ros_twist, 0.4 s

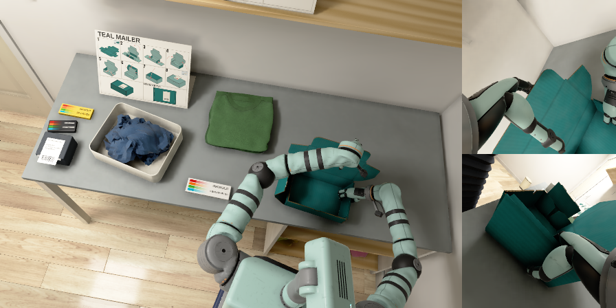R 558 -149 20, 0 10 -100, -6 99 10, 20, tips 13 24 104, 18 55 105, 3 56 106. L 605 -60 278, 3 1 -100, -97 22 -3, 81, tips 12 18 99, 18 -90 104, 4 -89 105. Base. Camera -124 168 1496, 41 13 -90, 39 -92 5

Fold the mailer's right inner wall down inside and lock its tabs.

right_twist: {linear: {x: 0.000, y: 0.000, z: 0.000}, angular: {x: 0.00, y: 0.00, z: 0.00}}
right_gripper: {position: 0.018}
right_thumb: {thumb_x: 0.000, thumb_y: 0.000, thumb_z: 0.000}
right_index: {index_x: 0.000, index_y: 0.000, index_z: 0.000}
right_middle: {middle_x: 0.000, middle_y: 0.000, middle_z: 0.000}
left_twist: {linear: {x: -0.060, y: -0.012, z: 0.008}, angular: {x: 0.00, y: 0.00, z: 0.00}}
left_gripper: {position: 0.079}
left_thumb: {thumb_x: 0.000, thumb_y: -0.023, thumb_z: 0.012}
left_index: {index_x: 0.000, index_y: -0.012, index_z: -0.004}
left_middle: {middle_x: 0.000, middle_y: 0.019, middle_z: -0.001}
cmd_vel: {linear: {x: 0.000, y: 0.000}, angular: {z: 0.000}}
